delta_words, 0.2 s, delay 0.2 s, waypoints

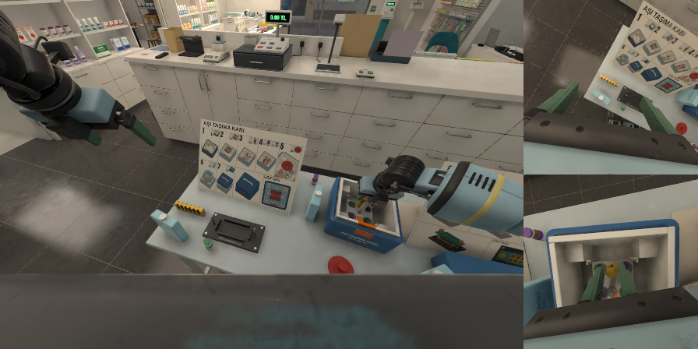R 374 519 368, 8 95 31, 97 -1 -23, 26. L -299 222 310, 0 91 42, 100 0 -1, 110. Base. Head 0 47. Camera 619, 0 73 68, 100 0 0

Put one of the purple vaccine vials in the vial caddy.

R left 20 up 52 away 23 tipaway 1 ccw 5 open 24 L right 0 E499500
